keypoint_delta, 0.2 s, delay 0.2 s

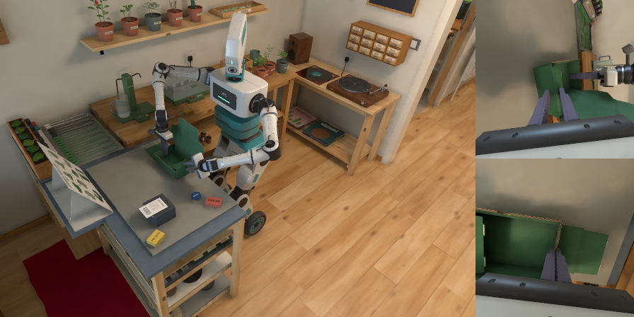R -374 1267 1576, 0 100 0, -69 0 72, 2. L -223 1230 1419, -57 56 60, -39 -83 41, 25. Base. Camera 1307, 3 63 77, 100 -5 0

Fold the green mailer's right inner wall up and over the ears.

R498528501498499503504499496 L498501499502504499498496503 B500500500
